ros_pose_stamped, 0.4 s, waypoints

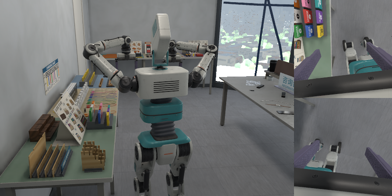R 391 -202 364, 0 0 -100, 0 -100 0, 128. L 328 175 410, 0 0 -100, 0 -100 0, 128. Base. Camera -1591 532 864, 92 -25 -31, -26 -97 0
right_pose: {position: {x: 0.3908, y: -0.2025, z: 0.3645}, orientation: {x: -1.000, y: 0.000, z: -0.001, w: 0.001}}
right_gripper: {position: 0.1280}
left_pose: {position: {x: 0.3280, y: 0.1749, z: 0.4103}, orientation: {x: -1.000, y: 0.000, z: -0.001, w: 0.000}}
left_gripper: {position: 0.1280}
base: {forward: 0.0000, left: 0.0000, turn_left: 0.000}

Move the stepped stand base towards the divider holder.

right_pose: {position: {x: 0.3922, y: -0.2010, z: 0.3641}, orientation: {x: -1.000, y: 0.000, z: 0.000, w: 0.000}}
left_pose: {position: {x: 0.3286, y: 0.1761, z: 0.4103}, orientation: {x: -1.000, y: 0.000, z: 0.000, w: 0.000}}
base: {forward: 0.0828, left: 0.0087, turn_left: 0.220}
